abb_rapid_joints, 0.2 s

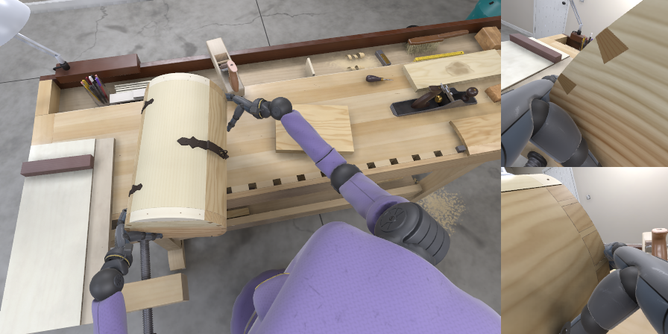R joints 26 31 5 78 59 -48 29, 620 -405 1080, 46 69 -57, 86 -51 7, 83, tips 17 -12 104, 26 95 106, 7 95 106. L joints 55 21 -57 73 73 -40 48, 589 7 1069, -16 -80 -58, -99 11 13, 83, tips 14 19 100, 26 -95 106, 7 -95 106. Torso joints 483. Camera 238 17 1901, 22 -35 -91, -83 -56 1
T_ROB_R: MoveAbsJ [26.4,30.9,4.9,78.0,59.3,-47.6,29.4], vmax, fine, tool0;
T_ROB_R: g_MoveTo 82.6;
T_ROB_R: Set_thumb [17.1,-12.2,103.7];
T_ROB_R: Set_index [26.3,95.2,105.7];
T_ROB_R: Set_middle [7.2,95.2,105.7];
T_ROB_L: MoveAbsJ [54.9,20.6,-57.3,73.4,72.6,-40.1,48.5], vmax, fine, tool0;
T_ROB_L: g_MoveTo 82.6;
T_ROB_L: Set_thumb [14.1,19.3,100.1];
T_ROB_L: Set_index [26.3,-95.4,105.7];
T_ROB_L: Set_middle [7.2,-95.4,105.7];
Set_torso [482.8];

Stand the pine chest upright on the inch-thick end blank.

T_ROB_R: MoveAbsJ [19.3,34.4,9.2,85.3,62.2,-48.6,29.6], vmax, fine, tool0;
T_ROB_R: g_MoveTo 76.3;
T_ROB_R: Set_thumb [23.1,1.5,107.8];
T_ROB_R: Set_index [26.3,63.9,108.6];
T_ROB_R: Set_middle [7.2,91.7,106.6];
T_ROB_L: MoveAbsJ [54.7,17.3,-59.2,79.6,62.9,-40.5,60.5], vmax, fine, tool0;
T_ROB_L: Set_thumb [44.9,-15.3,105.1];
T_ROB_L: Set_index [26.3,-64.0,107.7];
T_ROB_L: Set_middle [7.2,-91.7,106.6];
